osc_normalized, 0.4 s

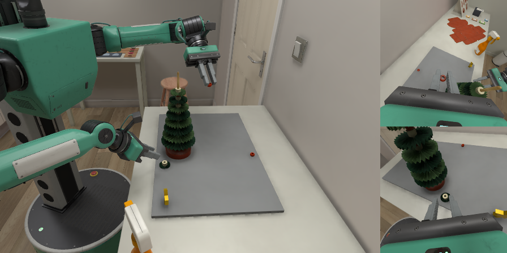R 531 -123 87, 43 62 -66, 82 -57 0, 28. L 663 55 289, 50 -58 -65, -76 -65 0, 16. Base. Camera 829 -668 591, -25 80 -55, 95 32 2

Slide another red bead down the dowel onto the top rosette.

[-0.004, -0.030, -0.076, 0.026, -0.023, 0.002, 0.49, -0.319, -0.193, 0.394, 0.003, -0.004, -0.093, 0.72, 0.000, 0.000, 0.000]
